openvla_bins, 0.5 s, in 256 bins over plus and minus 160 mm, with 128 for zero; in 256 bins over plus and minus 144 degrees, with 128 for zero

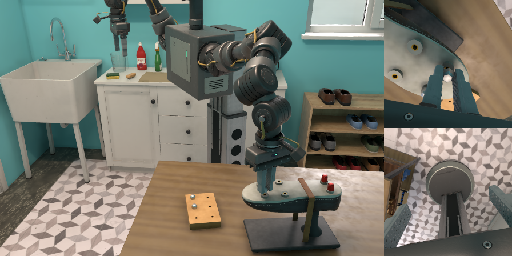R -306 -333 1517, 1 91 42, -44 -37 82, 110. L 192 154 924, 1 91 42, -88 21 -43, 15. Camera 726, -1 -91 -42

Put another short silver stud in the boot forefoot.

128 128 128 128 128 128 255 128 134 131 128 128 128 23
